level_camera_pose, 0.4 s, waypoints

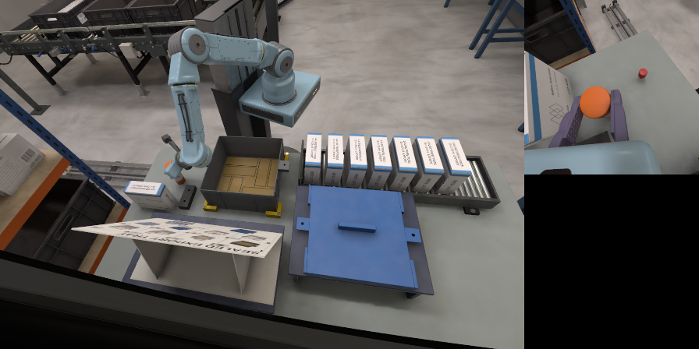R -433 704 602, -74 58 34, 41 -2 91, 38. Base. Camera 813, -9 80 59, 99 12 0
R392676401426558534541498591038 B500500500

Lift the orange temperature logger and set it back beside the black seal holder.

R392674400426558534541498591000
